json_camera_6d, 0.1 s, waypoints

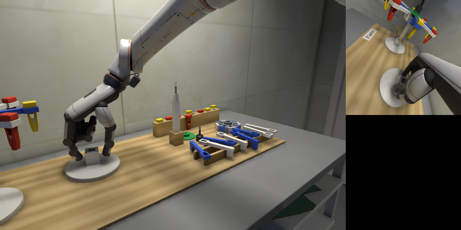R -227 105 608, 2 96 28, -95 11 -31, 31, tips 21 30 177, 21 103 178, 9 62 106, -14 57 94, -30 55 85. Base. Camera 329, -2 -96 -29
{"arm": {"position": [-0.227, 0.105, 0.608], "rotation": [0.325, 0.256, -0.910, -0.946, 0.109, -0.306], "gripper": 0.031, "thumb": [0.021, 0.030, 0.177], "index": [0.021, 0.103, 0.178], "middle": [0.009, 0.062, 0.106], "ring": [-0.014, 0.057, 0.094], "little": [-0.030, 0.055, 0.085]}, "base": [0.000, 0.000, 0.000]}

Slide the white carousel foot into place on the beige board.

{"arm": {"position": [-0.227, 0.104, 0.608], "rotation": [0.324, 0.267, -0.907, -0.946, 0.107, -0.307], "gripper": 0.017, "thumb": [0.021, 0.042, 0.177], "index": [0.021, 0.093, 0.178], "middle": [0.009, 0.062, 0.106], "ring": [-0.014, 0.057, 0.094], "little": [-0.030, 0.056, 0.085]}, "base": [0.000, 0.001, 0.000]}
